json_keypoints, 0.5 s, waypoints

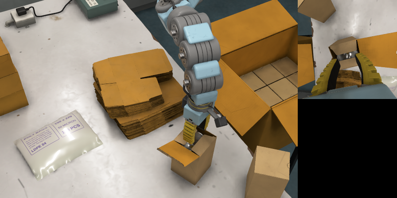R 480 264 192, 1 0 -100, 98 22 1, 47. Base. Camera 1044 736 1139, -43 -52 -74, -77 63 0
{"arm": {"points": [478.9, 263.8, 312.4, 447.0, 256.9, 192.2, 512.2, 271.3, 192.6]}, "base": [0.0, 0.0, 0.000]}

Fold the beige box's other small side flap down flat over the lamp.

{"arm": {"points": [480.6, 263.2, 370.1, 425.4, 251.2, 250.4, 534.8, 275.4, 249.9]}, "base": [0.0, 0.1, 0.000]}
